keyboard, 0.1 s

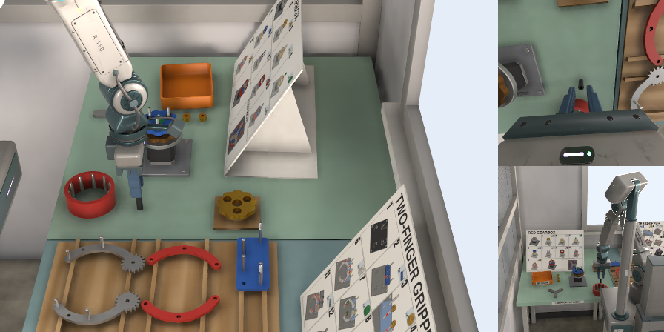R -218 1051 1199, 1 100 0, 1 0 -100, 22. Base. Camera 1104, 0 64 77, 100 0 0

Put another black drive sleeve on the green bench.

> d2 r17 w7 q2
